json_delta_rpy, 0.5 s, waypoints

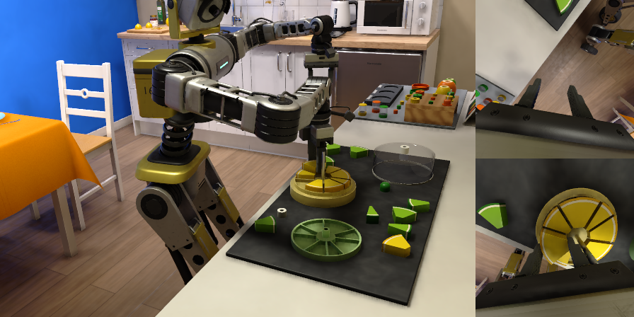R 374 -55 896, 0 0 -100, 46 -89 0, 48. L 344 370 996, 0 0 -100, -98 -21 0, 53. Base. Camera 480 -1226 1411, -25 89 -39, 97 25 -5

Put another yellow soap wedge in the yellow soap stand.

{"right": {"position": {"x": -0.3, "y": 0.3, "z": -13.7}, "rotation": {"roll": 0.0, "pitch": -0.1, "yaw": 0.0}, "grip": 0.34}, "left": {"rotation": {"roll": 0.0, "pitch": 0.1, "yaw": 0.0}}}
